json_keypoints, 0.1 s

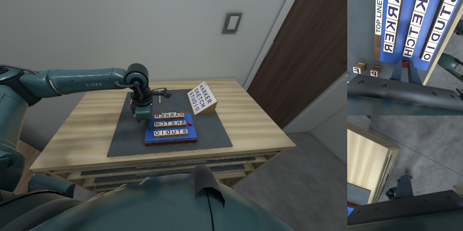R 353 -431 159, 1 0 -100, -56 -83 -1, 0. L 390 183 64, 1 0 -100, -95 -30 -1, 17. Base. Head 12 46. Camera 108 17 433, 68 15 -72, 21 -98 0
{"right": {"points": [351.9, -431.2, 279.4, 358.8, -422.8, 159.5, 347.5, -439.4, 159.4]}, "left": {"points": [388.8, 183.3, 184.5, 372.5, 177.3, 64.3, 407.3, 188.3, 64.6]}, "base": [0.0, 0.0, 0.000], "head": [0.215, 0.798]}

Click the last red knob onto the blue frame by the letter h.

{"left": {"points": [388.8, 183.3, 178.5, 380.2, 179.7, 58.4, 399.6, 185.9, 58.5]}}
